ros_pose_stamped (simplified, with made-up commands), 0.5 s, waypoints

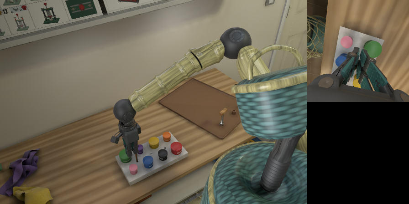R 519 261 120, 0 1 -100, 98 17 0, 6. Camera -194 346 949, 75 -21 -63, -32 -94 -7
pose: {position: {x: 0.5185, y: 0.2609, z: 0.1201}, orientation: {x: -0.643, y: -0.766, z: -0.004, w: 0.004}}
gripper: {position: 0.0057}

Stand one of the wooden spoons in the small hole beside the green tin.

pose: {position: {x: 0.5182, y: 0.2608, z: 0.1067}, orientation: {x: -0.643, y: -0.766, z: -0.004, w: 0.004}}
gripper: {position: 0.0001}
